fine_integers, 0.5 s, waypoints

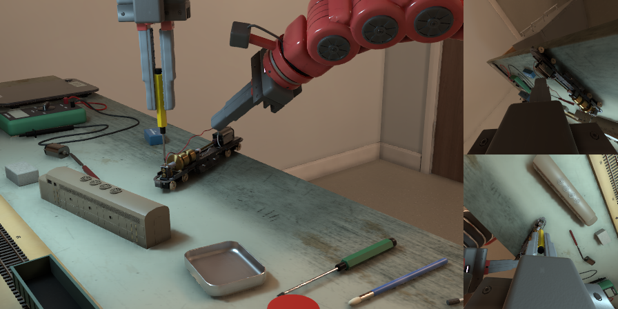R 654 -190 972, 0 0 -100, 77 -64 0, 10. L 528 -247 909, 23 -75 -62, 45 65 -61, 0. Camera 991 447 1140, -54 -78 -32, -82 58 -3
65425,-18970,97152,-28464,-13268,21,987,52757,-24716,90892,4615,24725,-10723,0

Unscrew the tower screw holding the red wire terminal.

65510,-18974,97387,-28454,-13265,5,54,52720,-24659,90574,4614,24803,-10673,38
